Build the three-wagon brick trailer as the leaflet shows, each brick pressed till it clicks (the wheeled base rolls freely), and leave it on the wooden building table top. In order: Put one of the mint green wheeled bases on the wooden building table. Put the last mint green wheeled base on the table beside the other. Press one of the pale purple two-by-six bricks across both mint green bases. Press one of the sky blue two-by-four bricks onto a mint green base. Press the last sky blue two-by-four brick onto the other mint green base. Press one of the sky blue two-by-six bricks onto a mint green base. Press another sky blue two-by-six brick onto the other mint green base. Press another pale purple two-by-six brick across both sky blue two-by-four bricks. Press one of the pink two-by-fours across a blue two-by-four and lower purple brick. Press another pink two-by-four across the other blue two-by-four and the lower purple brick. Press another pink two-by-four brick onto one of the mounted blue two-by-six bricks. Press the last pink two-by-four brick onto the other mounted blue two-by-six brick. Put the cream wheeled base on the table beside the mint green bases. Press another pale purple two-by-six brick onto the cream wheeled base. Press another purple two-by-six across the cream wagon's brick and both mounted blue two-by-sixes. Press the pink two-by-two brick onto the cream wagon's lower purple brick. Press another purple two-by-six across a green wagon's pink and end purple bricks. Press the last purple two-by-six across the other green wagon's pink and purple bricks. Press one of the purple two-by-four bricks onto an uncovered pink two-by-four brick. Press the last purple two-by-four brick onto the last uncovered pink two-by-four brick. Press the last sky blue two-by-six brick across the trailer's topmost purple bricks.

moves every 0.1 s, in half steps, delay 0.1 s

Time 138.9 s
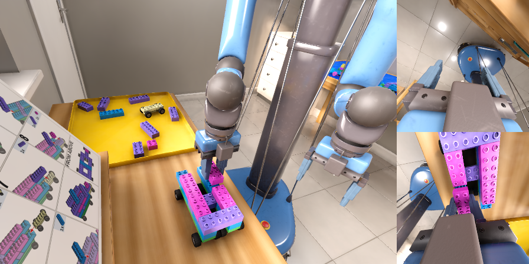C534 R520599344500600501408500461031e535554421 L588597335500600500429500570094e630559400

R503516497
R503512497
R501510499
R497508500
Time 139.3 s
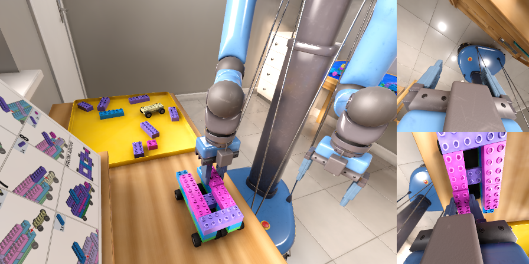C534 R521603344500600500408500461031e535554421 L588597335500600500429500570094e630559400

R497506500
R499512504
R500518506
R500526508503500500500
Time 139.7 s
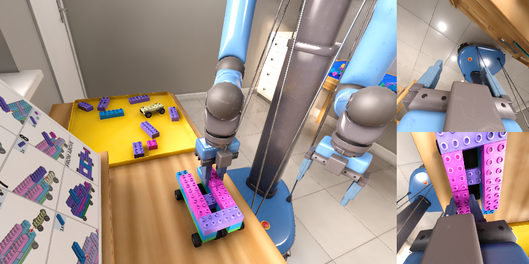C534 R521603344500600500408499461031e535554422 L589597335500600500429500570094e630559400

R502532510504500499500
R501530507
hold
hold
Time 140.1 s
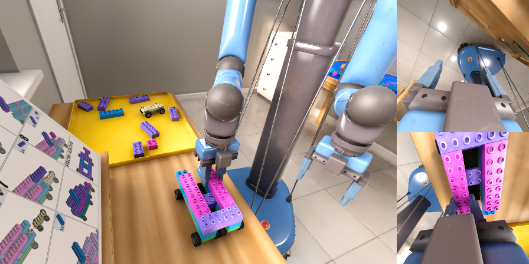C534 R521604344499600500408499461031e535554422 L589597335500600500429500570094e630559400

hold
hold
R501514504
R500502500501500499510
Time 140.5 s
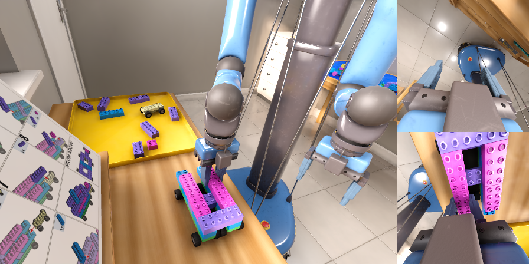C534 R521604344500600500408500461031e535554422 L588597335500600500429500570094e630559400

R501500499
hold
R500498500500500500500
R500494500
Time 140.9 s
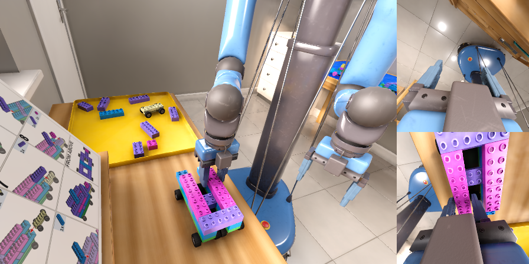C534 R521604344500600500408500461041e535554422 L588597335500600500429500570094e630559400

R500478500
R497460506500500500511
R482464530500506500500
R468480558500512500500
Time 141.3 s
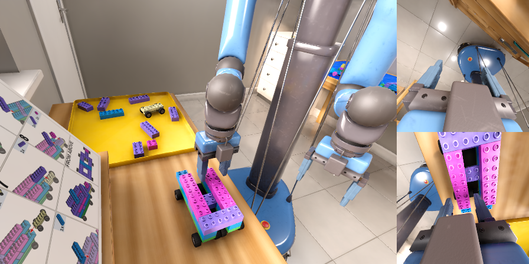C534 R519597347500600500407500463052e534555423 L588597335500600500429500570094e630559400

R457490578500516500500
R452496587500520500500
R450498588501524499500
R450500588501528499500
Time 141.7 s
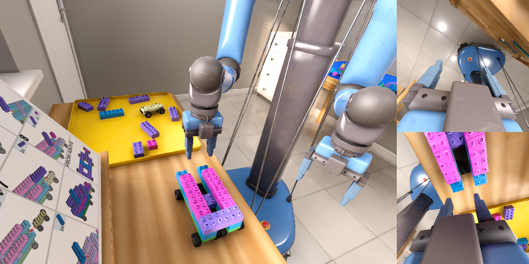C534 R509596365500600500403500477052e534559437 L588597335500600500429500570094e630559400

R450502588501530501500
R450502588501532501500
R450502588501534501500
R450502591501536501500
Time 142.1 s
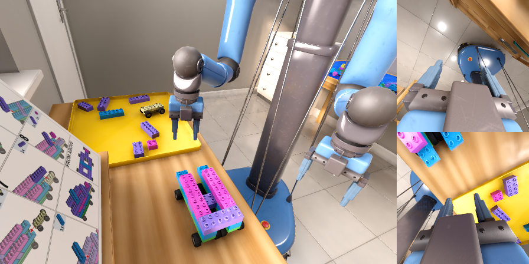C534 R496596387500600500400500505052e537561450 L588597335500600500429500570094e630559400

R452504590501536501500
R450504588500538500500
R450504588500538500500
R449504590501538501500
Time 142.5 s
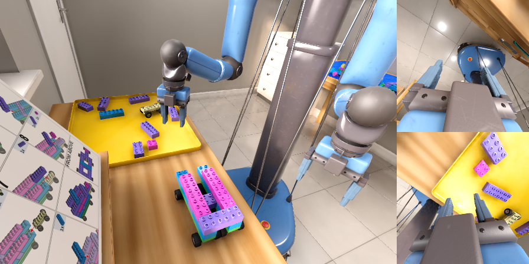C534 R485597407501600499406501534052e542562458 L588597335500600500429500570094e630559400

R449506590503536500500
R449506587503536500500
R449508587501536501500
R449508590501534501500
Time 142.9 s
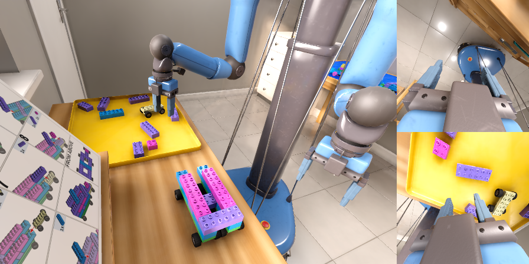C534 R476598424501600499417501555052e544561458 L588597335500600500429500570094e630559400

R450508588501530501500
R452510584501528501500
R458512574503526500500
R464510563503522500500
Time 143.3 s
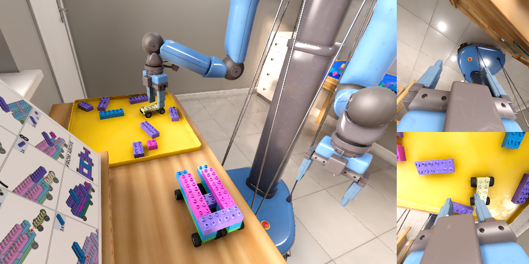C534 R466600442501600499431501572052e541562457 L588597335500600500429500570094e630559400

R471510547501518501500
R479512536501514501500
R489508520
R496502504501502501500
